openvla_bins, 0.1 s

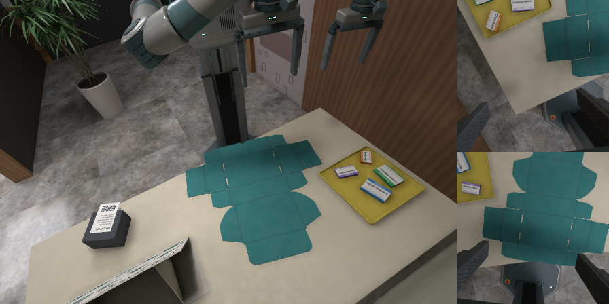R 111 -208 626, 13 66 74, -97 24 -3, 128. L 395 -309 793, 5 64 76, -98 18 -9, 128. Base. Camera 790, -14 -66 -74

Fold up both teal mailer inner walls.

128 128 128 128 128 128 255 121 156 139 128 130 130 255 128 128 128
